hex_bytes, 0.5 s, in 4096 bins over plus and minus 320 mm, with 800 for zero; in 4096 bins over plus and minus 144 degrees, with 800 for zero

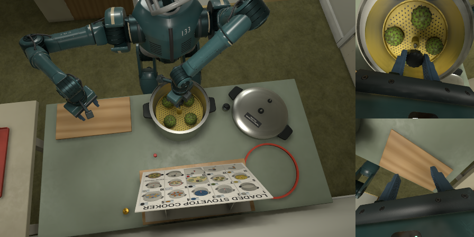R -351 939 368, 0 100 0, -63 0 -78, 68. L 16 974 428, 0 100 0, 62 0 79, 34. Base. Camera 1962, 1 94 34, 100 -1 0

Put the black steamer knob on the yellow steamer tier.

800800800800800800627800808852800800800C9D800800800
